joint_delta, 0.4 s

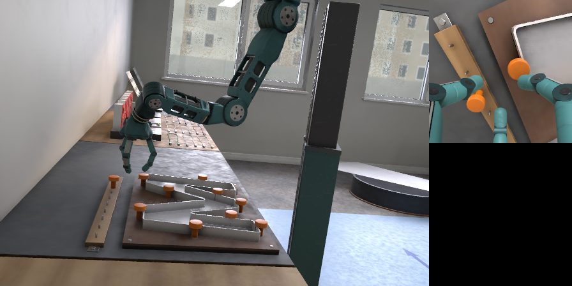R joints -39 18 87 -37 -89 -113, 452 214 80, 0 2 -100, -84 53 1, 52, tips 0 -34 152, 30 17 153, -29 17 153. Torso joints 808. Base. Camera -10 1415 422, 17 -97 -19, -98 -19 11

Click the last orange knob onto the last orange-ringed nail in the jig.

R490627284474509624501t500500500i501500499m499500500 B500500500
